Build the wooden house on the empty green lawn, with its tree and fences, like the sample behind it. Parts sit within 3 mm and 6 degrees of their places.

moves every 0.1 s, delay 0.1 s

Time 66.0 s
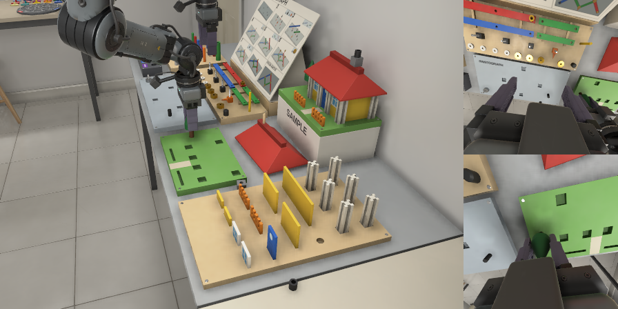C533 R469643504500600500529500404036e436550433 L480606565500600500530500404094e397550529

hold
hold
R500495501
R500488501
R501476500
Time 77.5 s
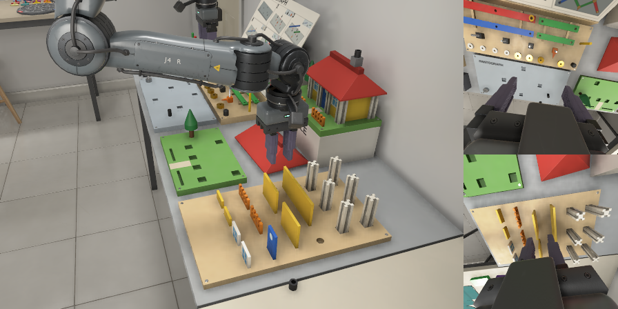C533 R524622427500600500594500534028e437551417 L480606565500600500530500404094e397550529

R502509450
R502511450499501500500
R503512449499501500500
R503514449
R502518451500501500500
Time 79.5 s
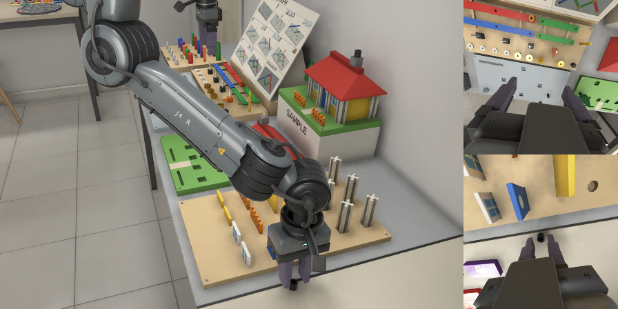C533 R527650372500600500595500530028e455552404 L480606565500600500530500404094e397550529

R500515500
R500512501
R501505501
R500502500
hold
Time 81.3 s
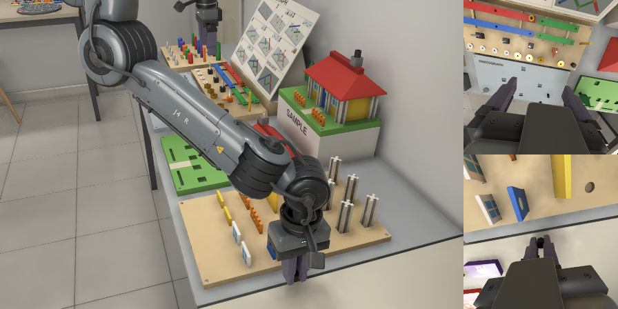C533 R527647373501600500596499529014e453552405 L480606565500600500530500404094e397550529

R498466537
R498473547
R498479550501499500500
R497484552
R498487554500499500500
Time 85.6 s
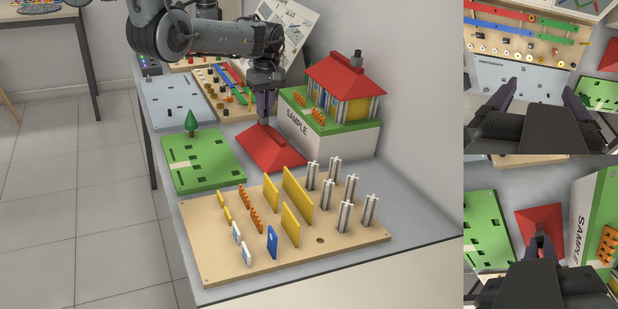C533 R521631500500600500592500538014e467552432 L480606565500600500530500404094e397550529

hold
hold
R500500500500501500512
hold
R500500500500500500500
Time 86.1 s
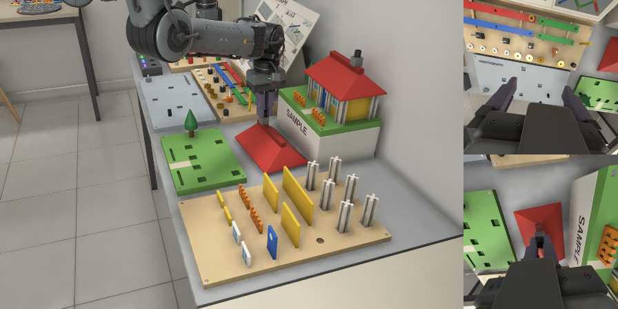C533 R521631500500600500593500538014e467552432 L480606565500600500530500404094e397550529

hold
R500499500
R500492499
R501485496500500500505
R507479483500501500500
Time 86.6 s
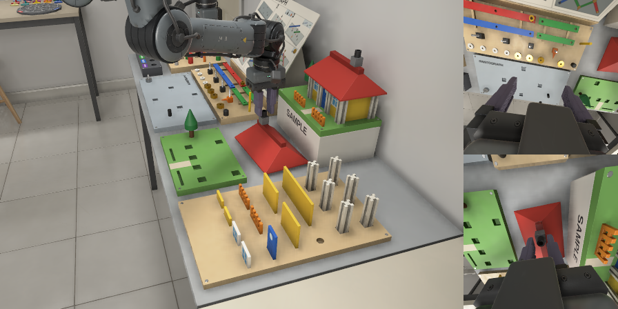C533 R521629500500600500593500538031e466553431 L480606565500600500530500404094e397550529

R514478469
R518484458500502500500
R520491454
R521496453500502500500
R521500452500502500500
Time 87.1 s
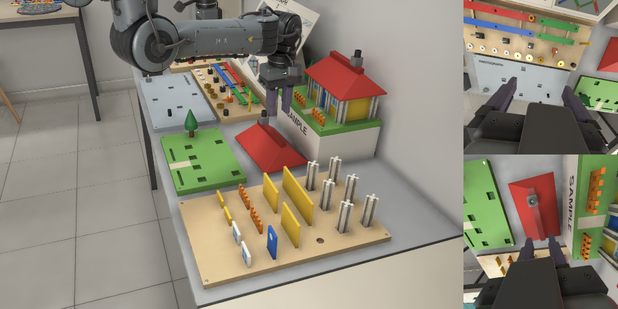C533 R530620480500600500594500535031e461554423 L480606565500600500530500404094e397550529

R521503452499502500500
R521506453499502500500
R521509454500502500500
R519511456500502500500
R516513463500502500500
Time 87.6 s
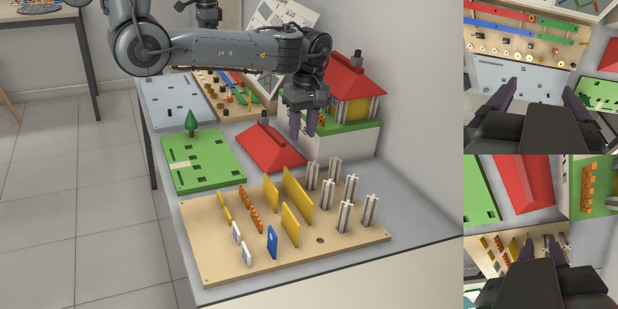C533 R542624454500600500595500531031e459554420 L480606565500600500530500404094e397550529

R513515471
R507514483
R504510492
R501507498
R501505500
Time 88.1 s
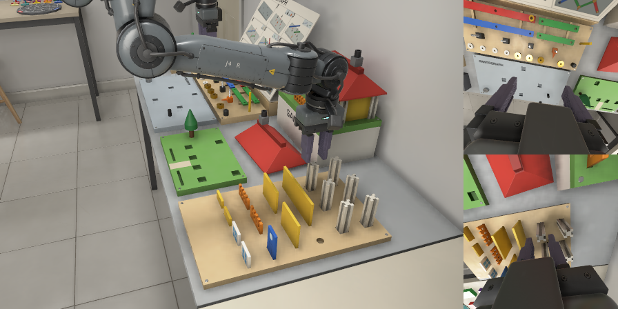C533 R547630443500600500595500530031e463554418 L480606565500600500530500404094e397550529

R500503500
R500502500
hold
hold
hold
R500511500500502500500
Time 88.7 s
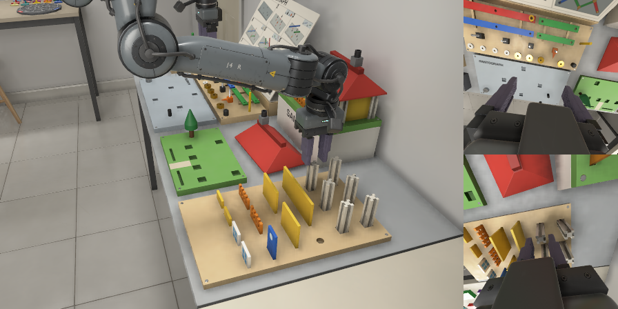C533 R547632443500600500595500530031e463554418 L480606565500600500530500404094e397550529

R499522500499503500500e504499501
R499518500e503499501
R500508500
R501503499
hold
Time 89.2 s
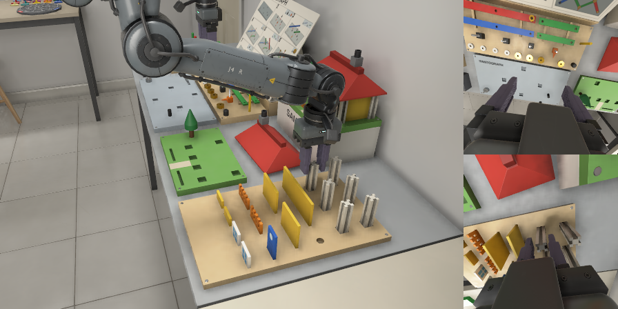C533 R546639443500600499596500528031e465553418 L480606565500600500530500404094e397550529

hold
R500499500500500500468
hold
R500500500
hold
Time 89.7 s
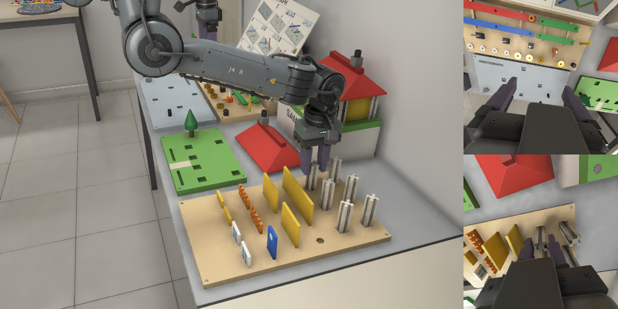C533 R547639443500600499596500528031e465553418 L480606565500600500530500404094e397550529

hold
hold
R500499500
R500491500
R498483502
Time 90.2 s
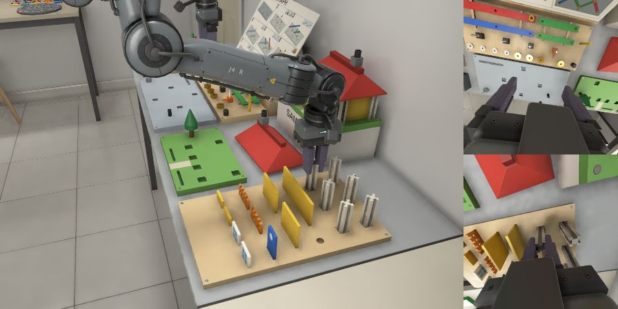C533 R546638443500600499596500528019e465553418 L480606565500600500530500404094e397550529

R487476512
R475474523
R466480532
R462487536
R460492538501499500500
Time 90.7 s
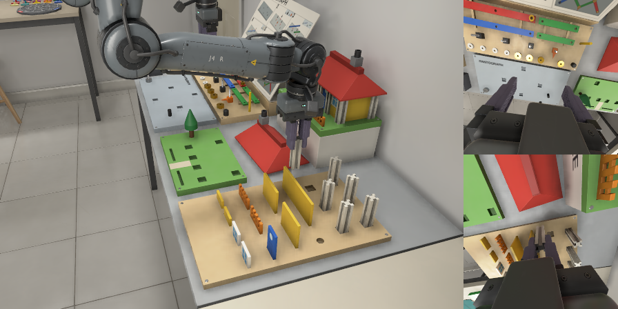C533 R535626454500600499596500528019e455554417 L480606565500600500530500404094e397550529

R459496538
R459499538
R460500538
R460502538
R460504538500499500500
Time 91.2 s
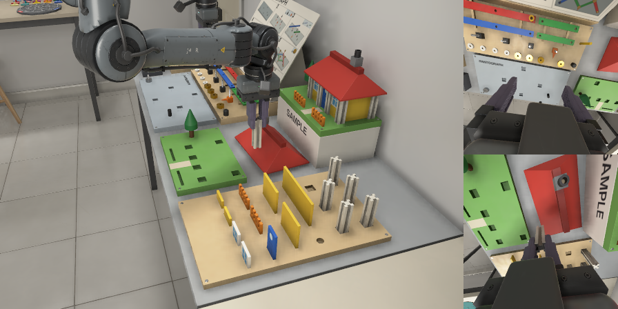C533 R512625475501600500596499528019e449553412 L480606565500600500530500404094e397550529

R461507537
R462509535
R467511531
R474513525
R484512515
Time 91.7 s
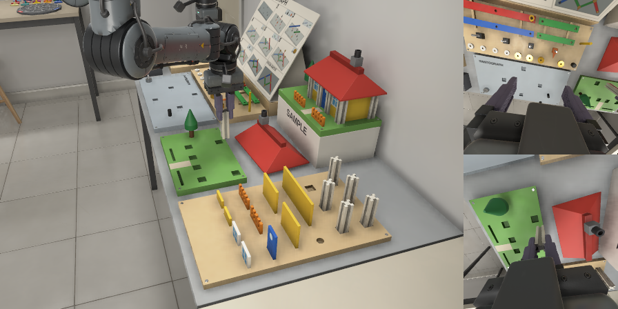C533 R492630493501600499596499529019e453553414 L480606565500600500530500404094e397550529

R492510508
R498507502
R500505501
R500503500
R500501500
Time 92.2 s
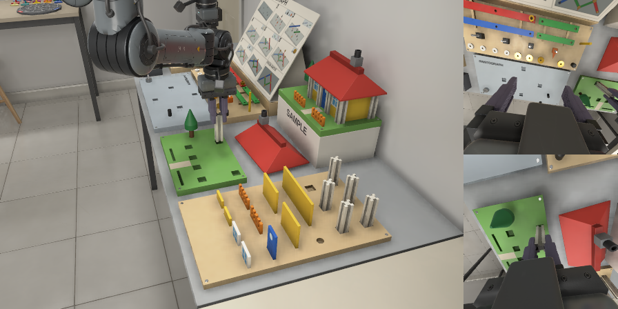C533 R489634496501600500596500529019e454554417 L480606565500600500530500404094e397550529

hold
hold
hold
R500501500
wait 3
R500500500500499500500
R500501499
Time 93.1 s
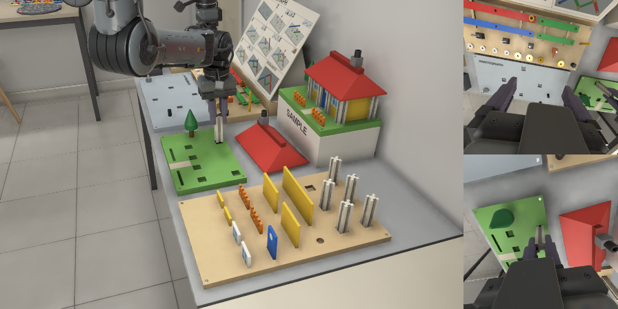C533 R489635496501600500596499529019e454554417 L480606565500600500530500404094e397550529

R500502499500499501500
R500504499500498501500
R500505500500499500500
R500505500500502500500
R500506500500503500500
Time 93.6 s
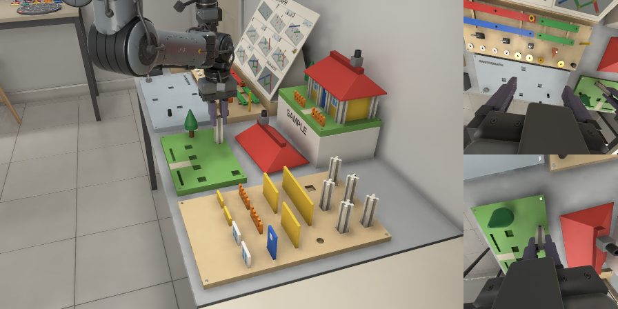C533 R489636496500600500595500531019e454554418 L480606565500600500530500404094e397550529

R500505500500500500500
R500504500
hold
hold
hold
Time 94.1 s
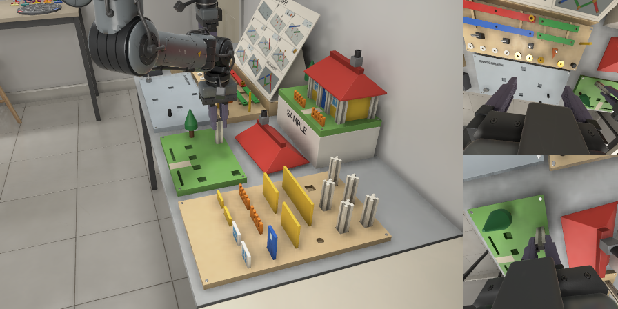C533 R489638496500600500595500530019e454554418 L480606565500600500530500404094e397550529

R500500500500500500512
hold
hold
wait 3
R500495500
R500487500
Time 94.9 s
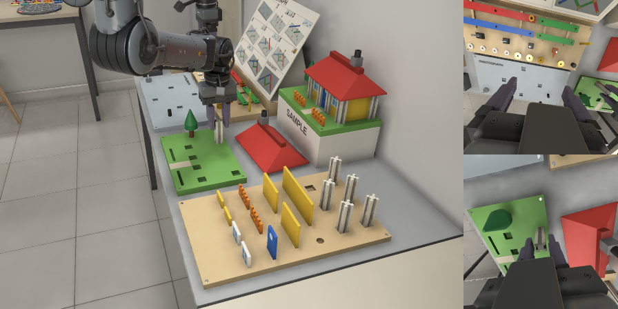C533 R489638496500600500595500530031e454554419 L480606565500600500530500404094e397550529

R505476497
R513466491
R524465483
R535474475
R542484471
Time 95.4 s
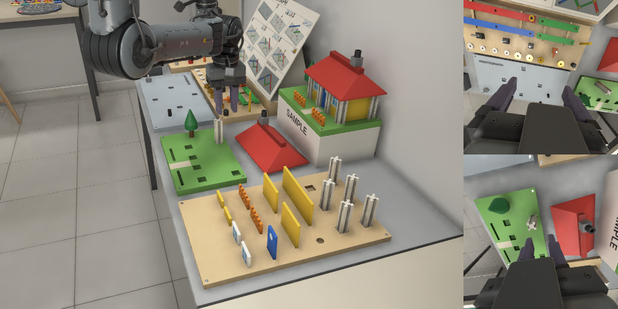C533 R497623491500600500595500530031e453553414 L480606565500600500530500404094e397550529

R545491470
R545495469
R546498468
R546501469
R546503469
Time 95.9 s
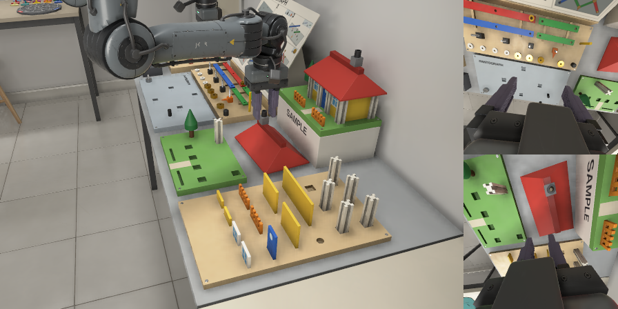C533 R522620474499600500595501530031e452553416 L480606565500600500530500404094e397550529

R546504469
R546505469
R545508469
R544511469500501499500
R541512472e529496504
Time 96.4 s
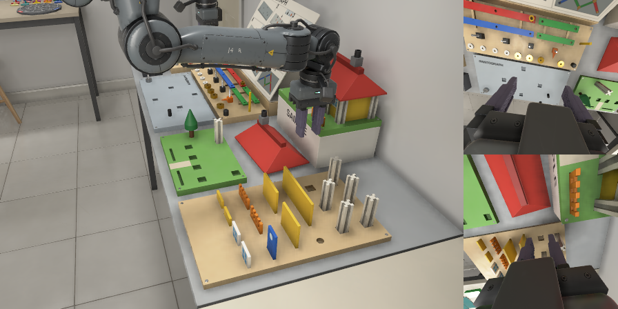C533 R547623457499600500595501530031e464553422 L480606565500600500530500404094e397550529

R534513477
R523514484
R513512490
R506509496
R502506500
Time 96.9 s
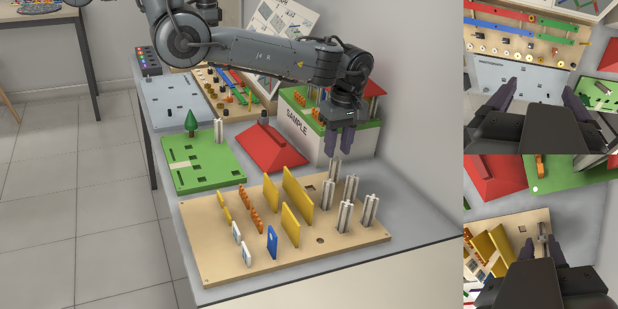C533 R561630447500600500596500529031e477551423 L480606565500600500530500404094e397550529

R500504501
hold
R499501500
R500501500
hold
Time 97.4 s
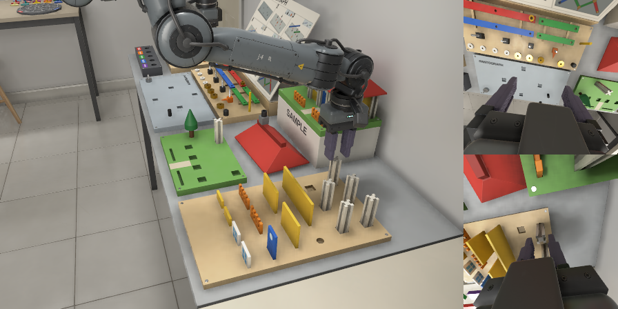C533 R561632447500600500596500529031e478551423 L480606565500600500530500404094e397550529

hold
hold
R500511499500501500500
R500522499500503500500
R500518500
R500508500
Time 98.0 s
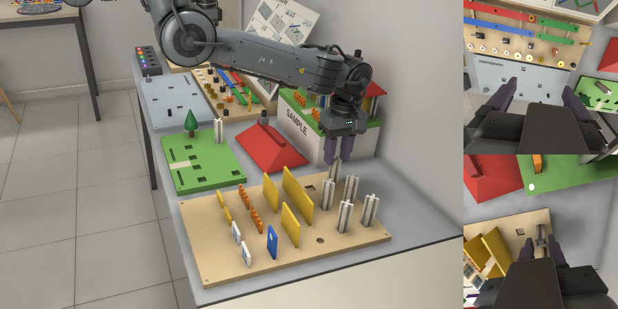C533 R561637447500600500596500527031e479551423 L480606565500600500530500404094e397550529

hold
R500501500
R500500500500500500469
R500500500
hold
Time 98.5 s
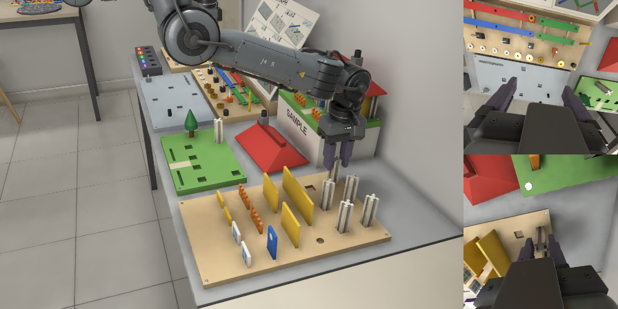C533 R561639447500600500596500527031e480550423 L480606565500600500530500404094e397550529

hold
hold
hold
R500499500
R500491500
R497483501
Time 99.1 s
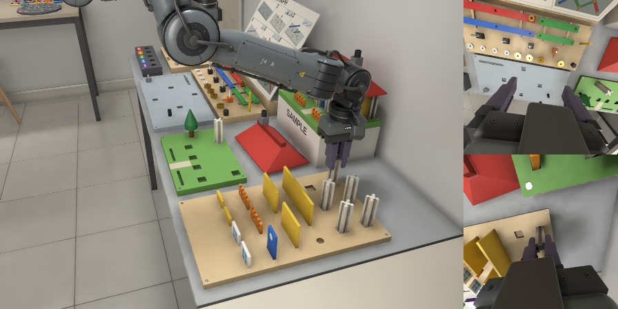C533 R561638447500600500596500527019e480550423 L480606565500600500530500404094e397550529

R484477508
R469476515
R457481520
R452487522
R450492523500499501500
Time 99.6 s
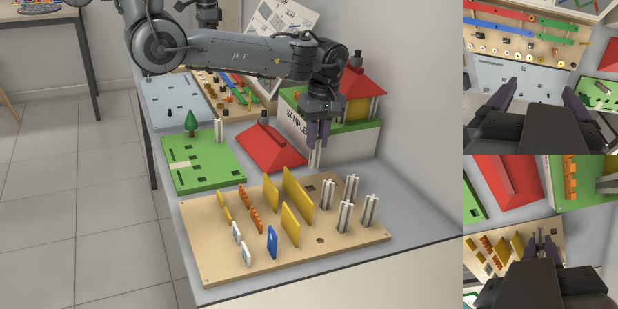C533 R546627454501600500596499527019e466553421 L480606565500600500530500404094e397550529

R450495523
R450497522
R450499523
R450500523500499500500
R450501523
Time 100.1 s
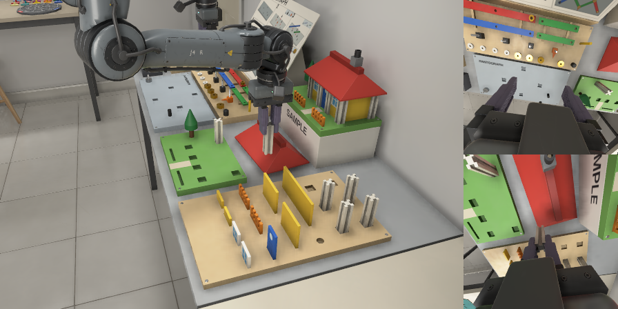C533 R519625466500600500596500528019e449553414 L480606565500600500530500404094e397550529

R450502522
R451502523
R451504523
R451505523
R451507522
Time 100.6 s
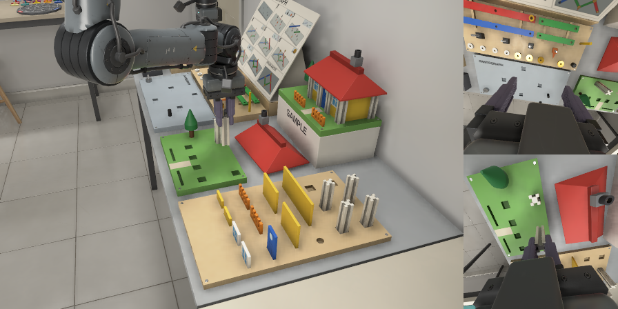C533 R491626479500600500596500528019e446551404 L480606565500600500530500404094e397550529

R453508522500499500500
R459510519e503502507
R467512515e498502510
R478511510e498501507
R491509504e499501504
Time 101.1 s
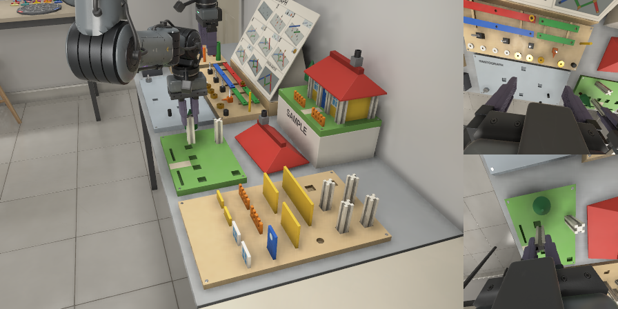C533 R469631489501600500596500529019e449552405 L480606565500600500530500404094e397550529

R497506502e497500503
R498505501e497500502
Re499500500
R500502499
hold
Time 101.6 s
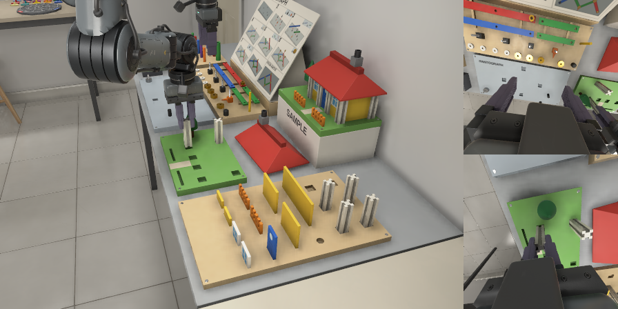C533 R468634490500600500596500529019e449552406 L480606565500600500530500404094e397550529

R500501500
hold
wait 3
R501501500500499500500
R501502500500498501500
R500504500500498501500
